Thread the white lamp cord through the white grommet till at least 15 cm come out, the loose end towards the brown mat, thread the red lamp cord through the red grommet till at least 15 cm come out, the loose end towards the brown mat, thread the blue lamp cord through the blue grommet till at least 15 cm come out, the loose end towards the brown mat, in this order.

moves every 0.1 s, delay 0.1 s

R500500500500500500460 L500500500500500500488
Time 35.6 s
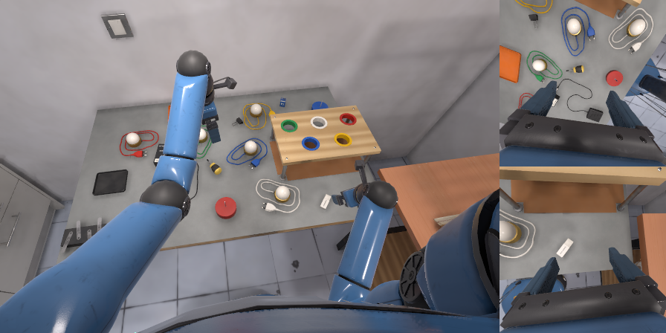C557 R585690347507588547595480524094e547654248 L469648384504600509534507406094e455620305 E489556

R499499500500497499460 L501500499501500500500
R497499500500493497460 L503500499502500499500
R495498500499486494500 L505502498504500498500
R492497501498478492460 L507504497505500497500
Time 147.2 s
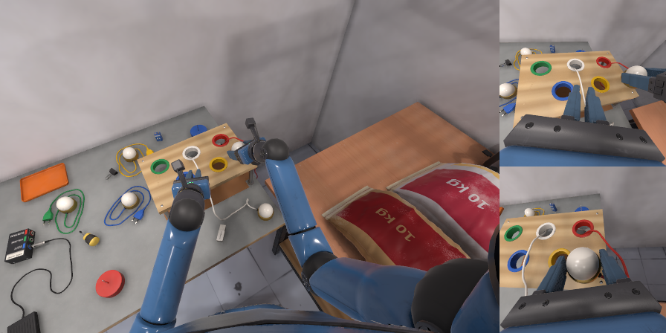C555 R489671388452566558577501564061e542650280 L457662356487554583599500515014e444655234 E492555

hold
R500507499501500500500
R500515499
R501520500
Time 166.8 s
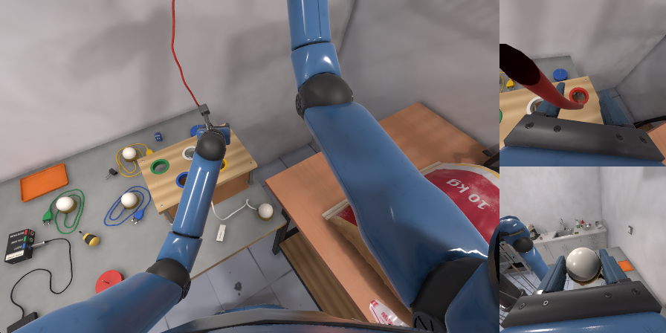C555 R472537372416517449449500586061e534577340 L471653399493553584600500508066e455646275 E492555

hold
hold
L500501496501500500494
L500502492500500500460
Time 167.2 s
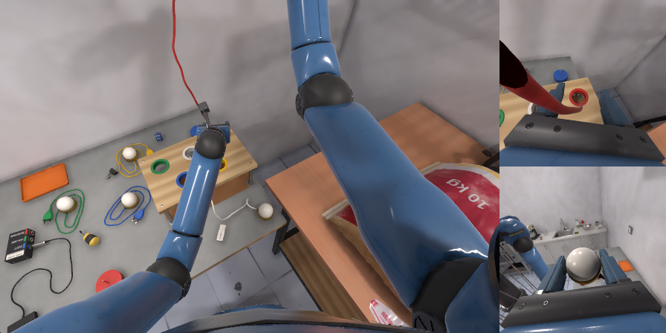C555 R472537372416518449449500586061e534577340 L471653399493553584600500508066e455646275 E492555

L500502490500500500460
L500501491500500500460
L500500494500500500460
L500500497500500500460
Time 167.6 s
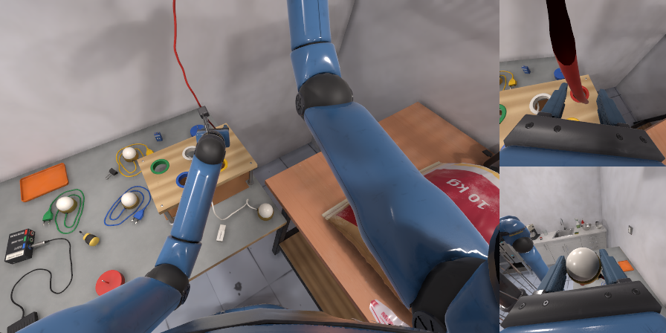C555 R472537372416517449449500586061e534577340 L471654395493553584600500508041e455647272 E492555

L500500499500500500466
R501501500 L500501501
R501507500 L500506505
R500516499 L499514509
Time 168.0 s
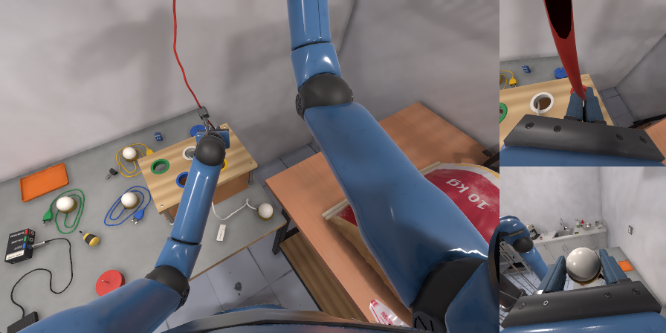C555 R472538372416518449449500586061e534578340 L471655396493553584600500508008e455647272 E492555

R500526499 L499522514
R500532499 L499528518
R500535500 L499530520
R500536500 L498531521
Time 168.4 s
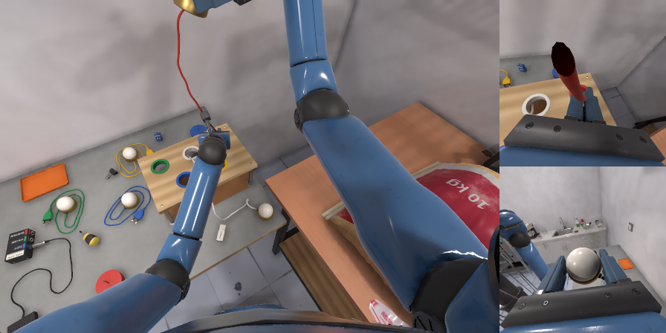C555 R472548372415517450449500586061e534586339 L470664402493553584600500508008e455646275 E492555

R501536499 L498530521
R501534499 L499529519
R500528499 L499524515
R500520499 L499517511500500500518
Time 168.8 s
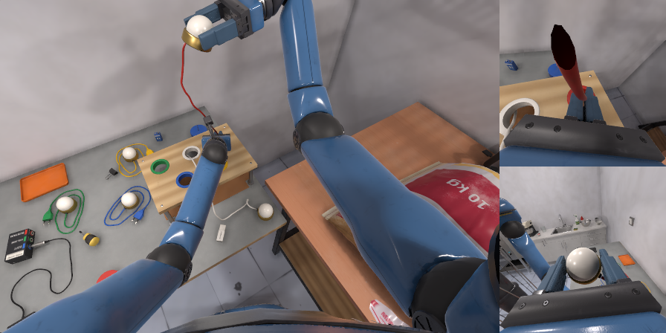C555 R472564372415517449449500586061e535597335 L470678411493553584600500508008e456641283 E492555

R500510498 L500509505
L500502501
hold
L500499499
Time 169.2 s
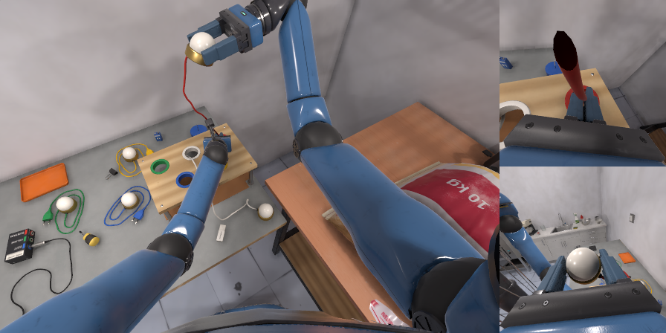C555 R472570372416517449449500586061e535600333 L469682414493553584600500508012e456639287 E492555

hold
L500499498500500500524
L501498491
L501496481
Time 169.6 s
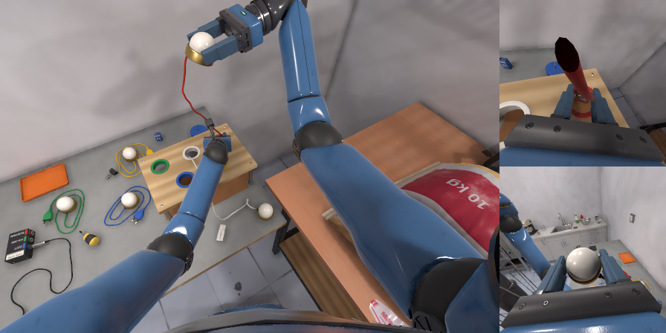C555 R472570372416518449449500586061e535600334 L469682414493553584600500508040e456639287 E492555

L501492466501500500500
R501499499 L499486455503500500500
R505502505499504499500 L492475452507500499500
R510507514498509497500 L482465455510500497532
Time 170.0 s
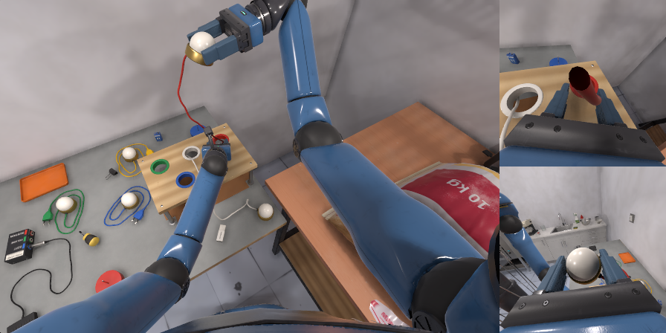C555 R473571372415518450449500586061e536601333 L469678398493551586600499508050e452650266 E492555

R517515527496515495500 L470466460510498498500
R524522539495520493500 L460473464509495499500
R530527546493524492500 L454481467507493499500
R532528549492525492500 L449485469505492500500
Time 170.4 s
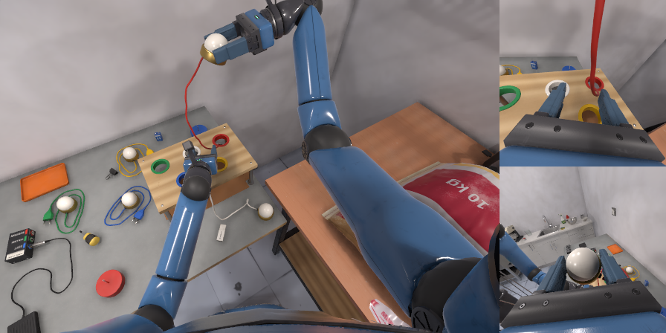C555 R479577384408522467468508594061e542603334 L458666383492540591599495511068e448654251 E492555

R533528549491525492500 L446487469504491500500
R533530547490524492500 L445490468503490500500
R533535542491524492500 L443497469502489501500
R533540537492523491500 L443504472500488501500
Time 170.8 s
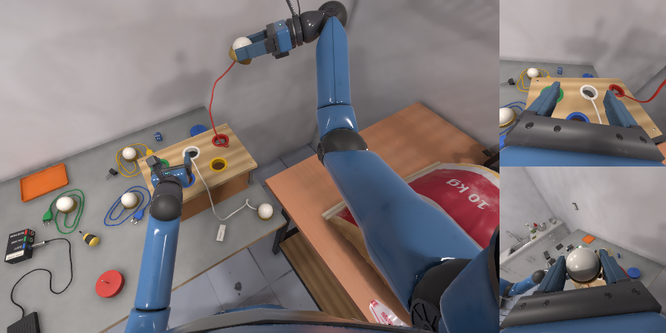C555 R495592407406533502510524596061e552606333 L432660367479534592597494525082e445655233 E492555

R531548528493522491500 L442511474498487500500
R528554519494521492500 L442516475497487500500
R526558512495520492500 L442519475496487500500
R525558507495518492500 L444522477495487500500
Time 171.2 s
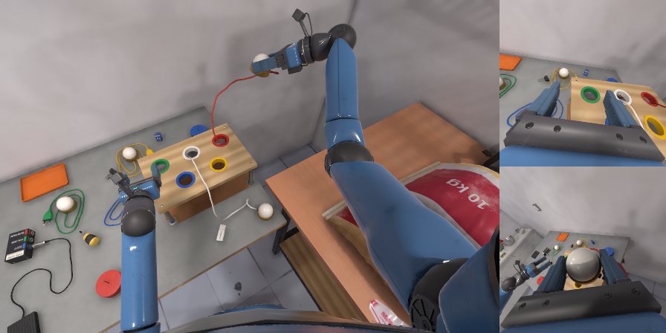C555 R507611418414544524540530587061e554613328 L410665357465537586592495539082e446655228 E492555

R522559502495517492500 L453534487493489499500
R517559498495516491500 L464546498491493497500
R505557488498514491500 L476552507490496496500
R492553477501511491500 L485550511490498496500
